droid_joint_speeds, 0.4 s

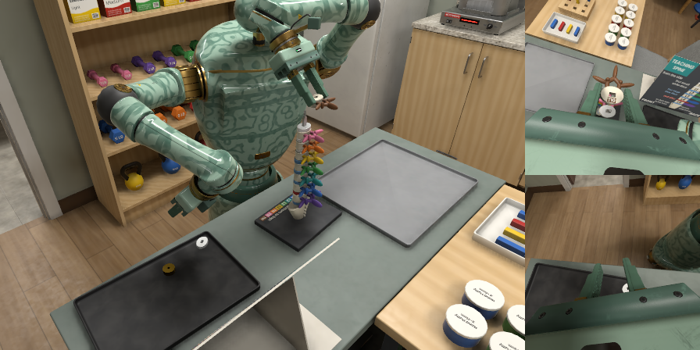R joints 128 43 -124 91 -131 149 125, 469 -358 883, -55 -38 -74, -58 82 1, 36. L joints 150 -2 -93 85 -135 129 57, 527 -25 1134, 63 27 -72, 40 -92 1, 38. Torso joints 174. Base. Camera 1227 -463 1503, -75 32 -58, 40 91 -1

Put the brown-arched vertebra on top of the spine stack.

[-0.45, -0.06, 0.24, -0.70, 0.24, 0.19, 0.49, 0.67, 0.00, -0.01, -0.01, -0.02, 0.00, 0.01, 0.01, 0.75, 0.000, 0.000, 0.000, 0.000]
